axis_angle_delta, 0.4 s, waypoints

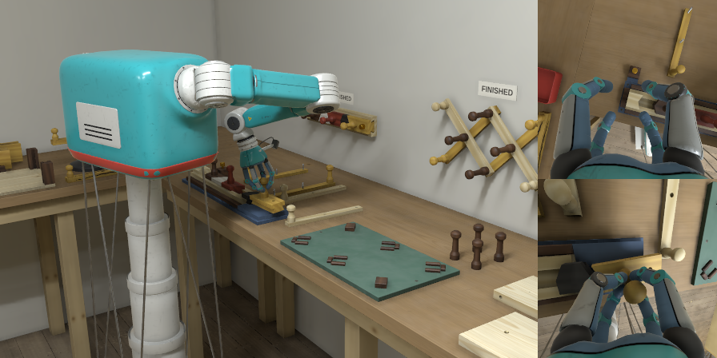R 310 -170 933, 14 -29 -95, -89 -46 1, 9, tips 0 -9 122, 13 0 121, 0 13 123, -11 0 121. L 450 275 1064, 49 0 -87, 59 -74 33, 55, tips 0 35 124, 35 0 123, 0 -34 123, -34 0 123. Base. Camera -1043 -1477 1519, 70 66 -29, 68 -73 -3

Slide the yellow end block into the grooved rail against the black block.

right position: 0.5 0.7 -0.9; rotation: 0.31 0.59 -0.74 5.6; gripper: 0.0; thumb: 0.0 1.4 -0.9; index: -1.3 0.1 -0.7; middle: -0.1 -2.4 -1.6; ring: 1.5 0.0 -0.9
left position: 0.0 0.0 0.0; gripper: 5.5; index: 0.0 0.0 0.0; middle: 0.0 0.0 0.0; ring: 0.0 0.0 0.0
base: 0.0 0.0 0.0
